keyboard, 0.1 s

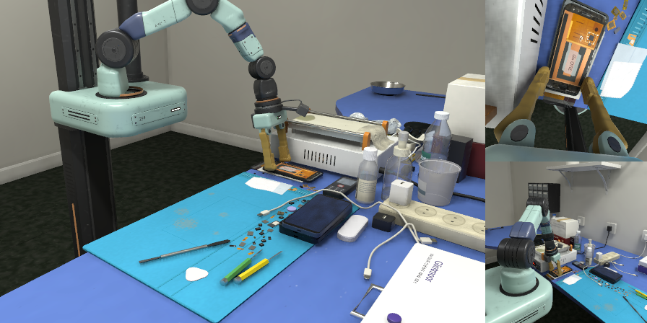R 91 380 1037, 20 97 -12, -56 1 -83, 56. Camera 407, 1 35 94, 100 -2 0

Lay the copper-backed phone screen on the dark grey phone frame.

> z6
